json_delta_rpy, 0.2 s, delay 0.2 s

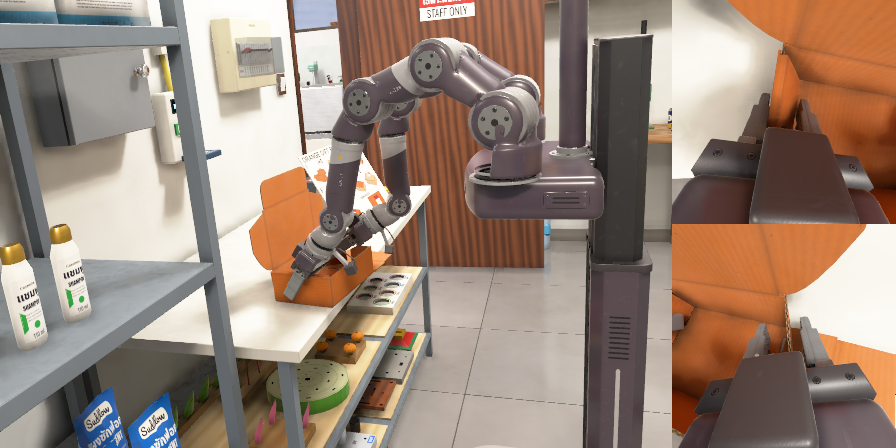R 542 -136 831, 81 24 -53, 28 -96 -1, 43. L 554 95 810, 56 -7 -82, -13 -99 -1, 38. Base. Camera -29 1336 1339, 34 -90 -27, -94 -33 -9

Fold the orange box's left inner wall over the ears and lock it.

{"left": {"position": {"x": -0.2, "y": -0.4, "z": -0.1}, "rotation": {"roll": -0.1, "pitch": 0.2, "yaw": 0.0}, "grip": 0.42}}
